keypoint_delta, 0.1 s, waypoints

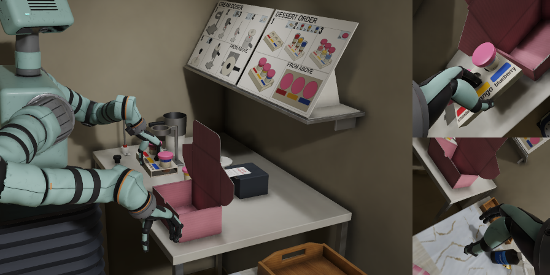R -104 630 1069, 0 100 0, 78 0 63, 64, tips 12 1 105, 18 77 105, 3 77 105. L -182 636 1584, -14 99 -6, -91 -16 -38, 22, tips 13 -16 104, 18 -53 105, 3 -49 104. Base. Camera 765, 0 33 94, 100 -1 0

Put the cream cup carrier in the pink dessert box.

R501500500502500503494500498t500501500i500500500m500500500 L500500500513503506487498495t502482496i499509497m500503499 B500500500
